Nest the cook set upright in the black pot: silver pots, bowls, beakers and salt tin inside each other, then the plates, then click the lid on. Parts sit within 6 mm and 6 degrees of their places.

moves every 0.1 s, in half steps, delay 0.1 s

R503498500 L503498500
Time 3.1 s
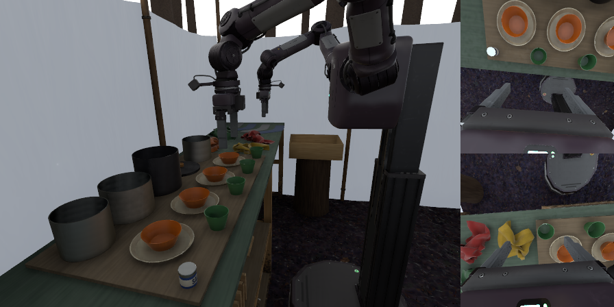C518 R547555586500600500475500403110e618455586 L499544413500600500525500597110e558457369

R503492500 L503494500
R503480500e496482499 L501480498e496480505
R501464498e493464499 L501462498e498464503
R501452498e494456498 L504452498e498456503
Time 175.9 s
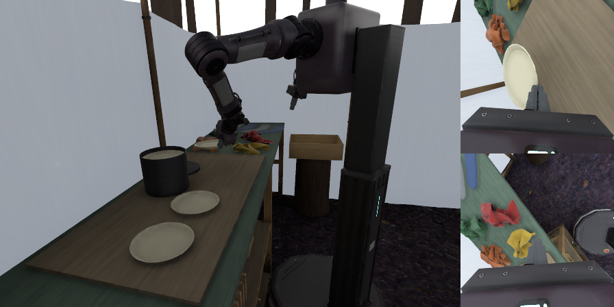C518 R590553614480595523562531428000e675467596 L484577524467575558538567436001e487487421

L444438438497488498500
L442442434498488499500
L439448432498488499500
L437460428497488498500
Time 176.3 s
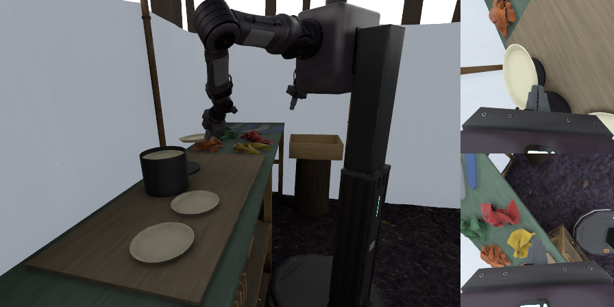C518 R590553614480595523562531428000e675467596 L471564510463577552545564438001e495472408

L434470425497488498500e543468465
L431482423497486498500
L431490423498488499500
L432496424497488500500
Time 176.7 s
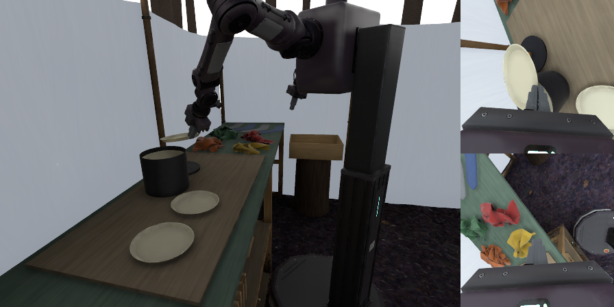C518 R590553614480595523562531428000e675466596 L458559495461579547552561441001e504464400

L437498431497488500500
L454500446498492499500
L468500463498494499500
L486498482
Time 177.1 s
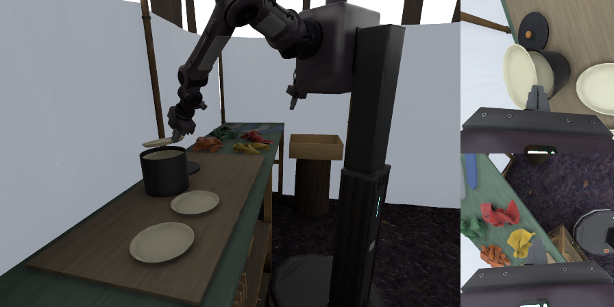C518 R590553614480595523562531428000e675466596 L444559480458581542558559444001e508460398

hold
L501498498
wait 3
L503498500
hold
L503500500
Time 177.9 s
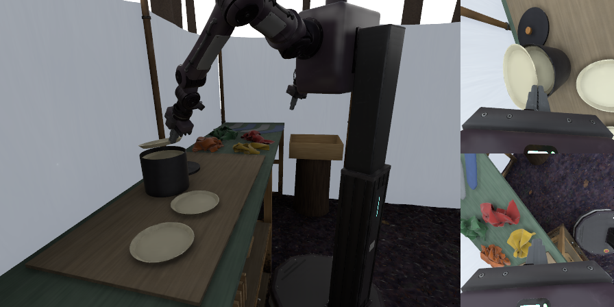C518 R590553614480595523562531428000e675466596 L443559478458581541558559444001e508460398

hold
hold
hold
L502514501500500500500
L502532501497500500500
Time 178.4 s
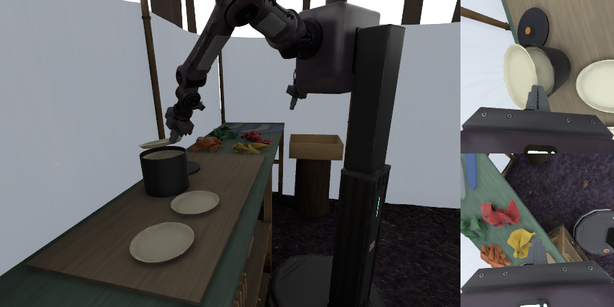C518 R590553614480595523562531428000e675466596 L443559479458581541558559444001e508460398

L500542500
L500542500
L502532497
L504520498
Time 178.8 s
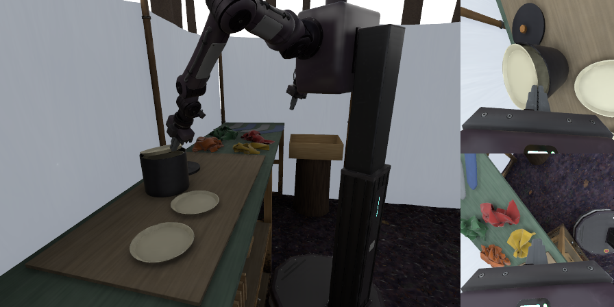C518 R589553614480595523562531428000e674466596 L443568479458581540558558443001e503463401

L501512498
L500506500
hold
hold
